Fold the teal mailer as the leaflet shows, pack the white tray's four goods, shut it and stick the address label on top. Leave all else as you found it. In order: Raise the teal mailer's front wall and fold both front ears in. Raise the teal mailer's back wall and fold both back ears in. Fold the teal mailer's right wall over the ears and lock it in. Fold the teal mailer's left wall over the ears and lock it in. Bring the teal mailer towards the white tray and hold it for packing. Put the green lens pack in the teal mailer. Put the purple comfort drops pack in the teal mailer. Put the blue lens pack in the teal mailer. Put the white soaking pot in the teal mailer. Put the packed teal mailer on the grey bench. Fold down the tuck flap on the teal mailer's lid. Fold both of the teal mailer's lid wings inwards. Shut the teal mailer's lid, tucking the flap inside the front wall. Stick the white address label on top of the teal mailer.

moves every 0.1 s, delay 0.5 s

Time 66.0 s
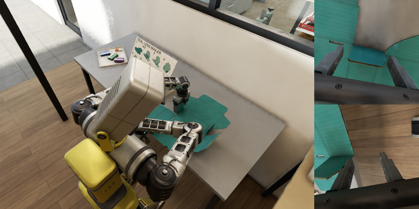C547 R489748409524594524435534432050e543683373 L540743462500600500569500572086e473674440

R516491515510501491500 L488490487
R518492517510501490500 L487492486
R520493518511501488500 L486494486
R521496519511501488500 L486495486
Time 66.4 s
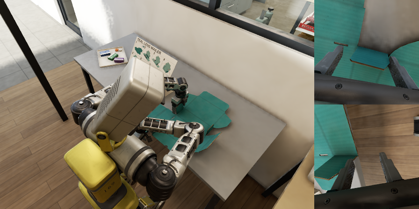C547 R491746411524594526436535432049e544682373 L538742460501600501569498572088e469671444

R521498520511500489500 L486497487
R521500520510500490500 L487499487498500502493
R522503520509500490500 L489500489
R520506518509501491500e496497503 L491502491498500502485
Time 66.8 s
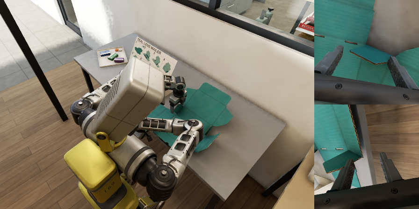C547 R495742415535586537440551438049e543679374 L534736456502600502569498572088e463668448

R517508515507501493500e495499503 L492503492
R513508512505500494500e497503501 L492504492
R508507506502500497500 L491505491
L489506489e494498503
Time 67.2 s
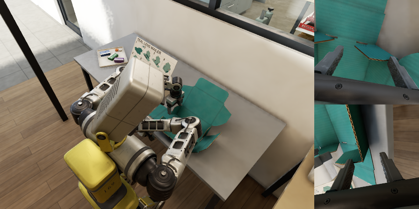C547 R502739423548571551451570448051e541676376 L530734451502600501569498572083e458665451

L489508490
L492508492
L495509495
L496510497
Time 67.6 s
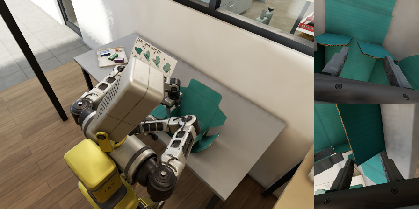C547 R508740430557557559460582459051e539676377 L527733448501600501569498572069e455665453

L496510497499501502500
hold
hold
hold
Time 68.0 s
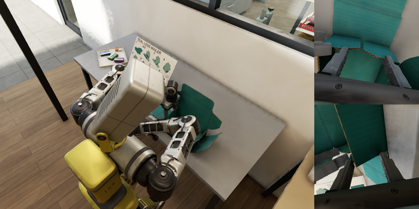C547 R509740430557556560461583460051e539677377 L523735444502600501569498572068e453664454

R498493491499502504508
R497482482499504508500
R502475477499507512500
R508477474499509515500e527491484
R513480475500510516500e530491480
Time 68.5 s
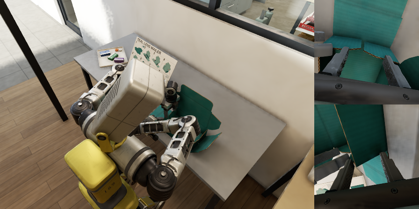C547 R509740430557556560461583460052e539677377 L523735444502600501569498572067e453665454

R517482477500511516500
R524484480500511517500
R530486484500511517500
R533488486500510516500
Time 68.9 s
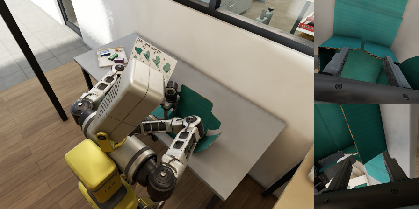C547 R509734424554562556451578461060e544674375 L523735444501600501569499572067e453665454

R534488487499510516500
R535488487500510516500
R535488487500510516500e524494451
R535488487500510516500e520494450
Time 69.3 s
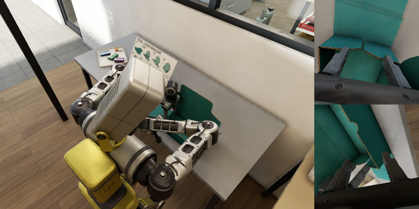C547 R516726414545575548428563470060e558672364 L523735444501600501569499572067e453664454

R535487487500511517500e514494453
R534487487499511517500e512495453
R534487487500510516500e507497456
R535488487500510516500e504496459
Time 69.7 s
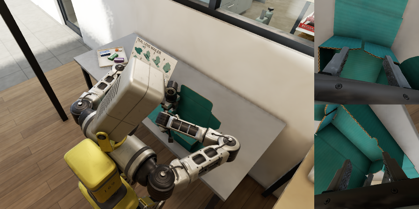C547 R531720408533585542411543482060e573670345 L523735444501600501569499572067e453664454

R535489487500510516500
R534491486500510516500
R534495484499510517500
R535500481499511517500
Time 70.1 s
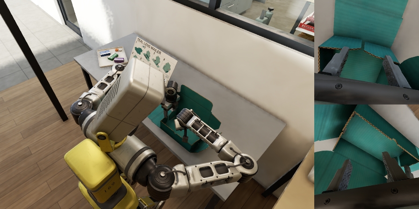C547 R546714402516591537402519497060e580668324 L523735444501600501569499572067e453664454

R535502480500511516500
R535504479500510516500
R535505479500510516500
R533507480500510516500
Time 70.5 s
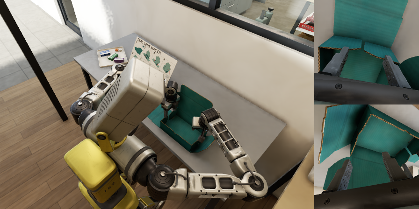C547 R560709396499593536401495512060e581667308 L523735444501600501569499572067e453664454

R529511482499510516500
R522520485499510517500
R514528488500511517500
R506536492500511516500
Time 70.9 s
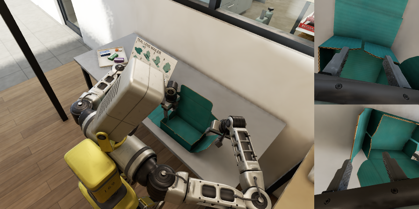C547 R575710388482591537408471527060e580668297 L523735444501600501569499572067e453664454

R500540495499510515500e498512500
R498534497499508512500e499510502
R499523498500505508500e499508502
R500512499500503504500
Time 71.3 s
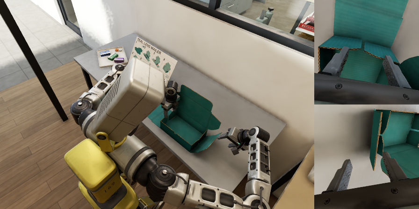C547 R588714380465585540423450540060e578670292 L523735444501600501569499572067e453664454

hold
R500500501500500500500
hold
R498500502
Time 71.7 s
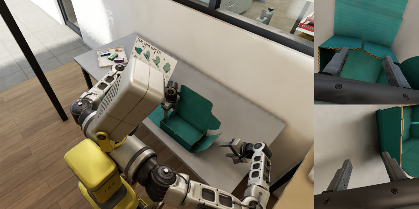C547 R589730377454576545443435550060e578676292 L523735444501600501569499572067e453664454

R489500510
R479500518500501500500
R474500523
R475501524
R476501524
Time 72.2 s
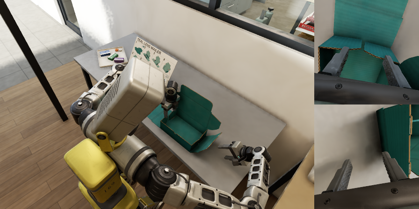C547 R589733377452574547446433552060e577677292 L523735444501600501569499572067e453664454

R476500525
R477500525e503501515
R477501524
R478501523
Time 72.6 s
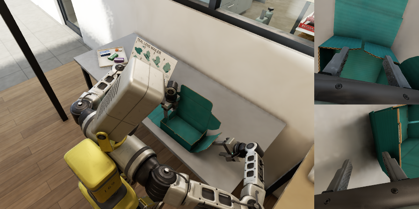C547 R581732383452574547447433552059e578678293 L523735444501600501569499572067e453664454

R479501522499500500500
R481502520496500496500
R484506516492499492497 L498510497
R490508510489500489500
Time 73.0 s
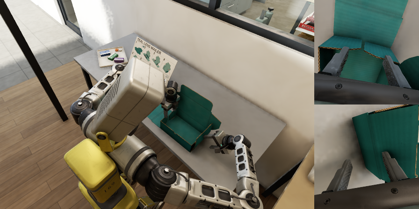C547 R571732394452574547447433552060e579679299 L523735444501600501569499572068e453664454

R496509504487500488496
R499509501486500487500
R500511501486500486494e501488524
R501512500488500485500
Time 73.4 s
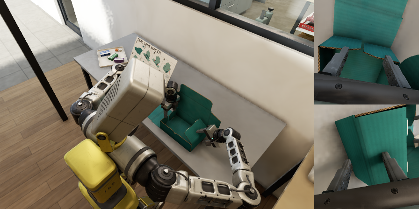C547 R562733402454577545446436554059e579680306 L523735444501600501569499572068e453664454

R501513500489500484493 L497510498499500501500
R502513499492501484500
R501515499494501483492
R502516498497501482500
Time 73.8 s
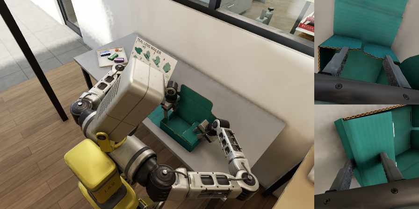C547 R560735404469590531436456563052e580676316 L523735444501600501569499572068e453664454

R500517499501502483497
R501518499506502485500
R501517499510500486500
R501515499513500487500
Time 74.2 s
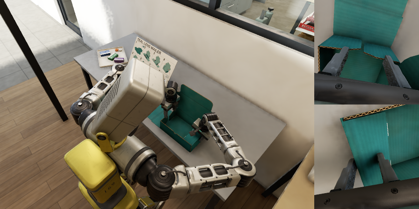C547 R560739404492598516429483569041e579673326 L523735444501600501569498572068e453664454

R501512498513500488489
R502507497508500493500
R503505496502500498490e500500496
R504503494499500500490
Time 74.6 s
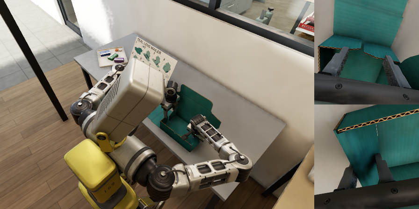C547 R561744403518597518429500570033e578673329 L523735444501600501569498572068e453664454

R505500493498500499490
R505500494497500499490
R504501497497500499490
R503501498498500499491
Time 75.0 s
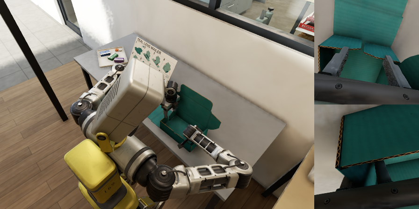C547 R562747403533588535429499570027e579677325 L523735444501600501569498572068e453664454

R503502499499500499492
R502502499499500499494
R501502500499500499495
R501502500500500500495
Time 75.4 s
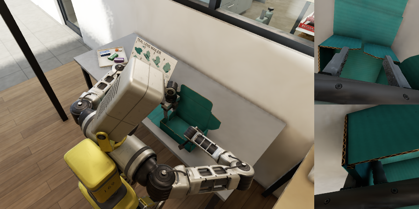C547 R562747402532588535429498570018e579676323 L523735444501600501570498572067e453664454

hold
R501507501
R501512501
R501516500
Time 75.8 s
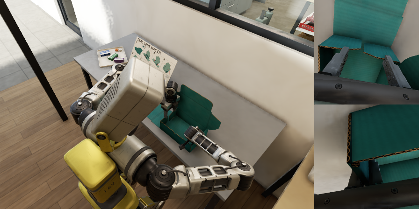C547 R563746401533588534429500570009e579675323 L523735444501600501570498572067e453664454

R501520500500500500510
R501520500499500501503
R501516501
R503515502
R503520502
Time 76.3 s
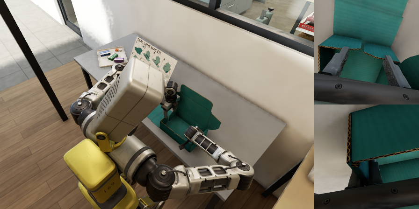C547 R563746401533588534429500570009e579676323 L523735444502600501569498572068e453664454

R503521501500500499500
R504521501500500498487
R504519501
R503518502
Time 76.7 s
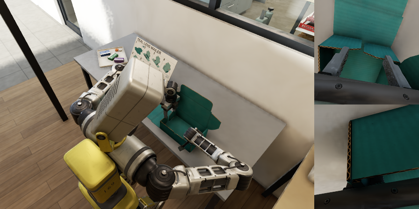C547 R562750401532589533429500570012e579677324 L523735444501600501569498572067e453664454

R503514502
R503510502
R503509502
hold
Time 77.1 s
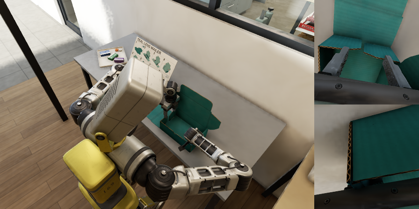C547 R563750401532589533429500570009e579678324 L523735443501600501569498572067e453664454

hold
L491493500499496501483
L484479501499492501500
L481478507499487500500
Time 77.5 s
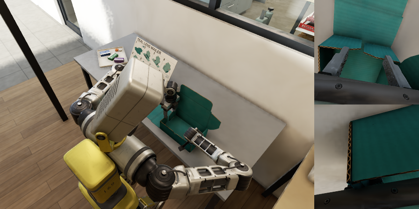C547 R563750401532589532429500570009e579678324 L523735443501600501569498572067e453664454

L480489511499483500500
L480497514498481500500
L481499514498481501500
L483501513499481501500
L485503512499481501500
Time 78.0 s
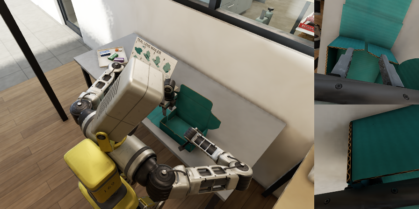C547 R563750401532589532428500570009e579678324 L518729444501600500563499578050e449662455

L487505512498481500500
L489507512498481500500e486501502
L491508511499481500500e490500501
Re500502501 L493508511499481501500
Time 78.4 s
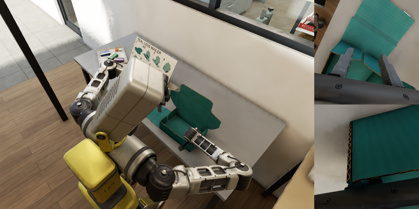C547 R563750401532589532428500570009e579678324 L509727449501600498539501592050e439661458

L494508511499481500500
L495509511499481500500
L495510510499481500500
L497511510499481500500
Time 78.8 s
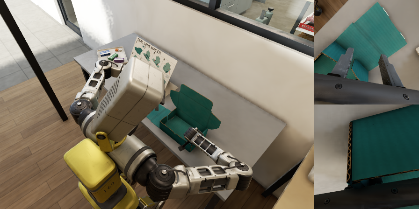C547 R563750401532589532428500570009e579678324 L503729453502600497512503599050e432661459

L497511510498481500500
L497511510498481500500
L497511510499481501500
L497511510499481501500
